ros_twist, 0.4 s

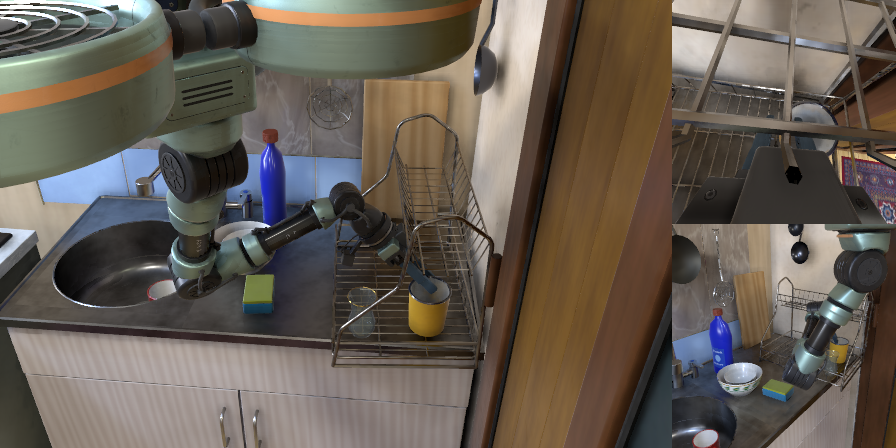R 468 -82 93, 51 -44 -74, -64 -76 1, 29. Camera -280 -706 809, 54 66 -52, 77 -63 0

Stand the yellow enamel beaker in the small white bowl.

twist: {linear: {x: -0.002, y: 0.001, z: -0.001}, angular: {x: 0.00, y: 0.00, z: 0.00}}
gripper: {position: 0.000}
